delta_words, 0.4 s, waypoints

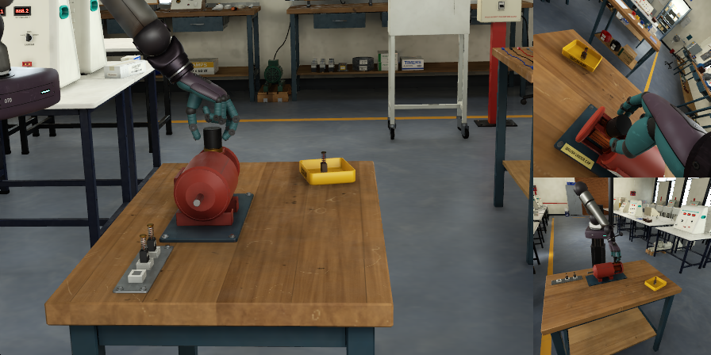R -128 371 1838, -1 100 -1, 100 1 1, 45, tips 15 16 124, 24 77 126, 6 77 125, -10 40 66, -22 39 60. Base. Camera 531, -1 25 97, 100 3 0

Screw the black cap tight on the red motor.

R up 1 tipaway 1 ccw 59 close 1t500500500i500501500m500500500r500500500l500500500 B500500500
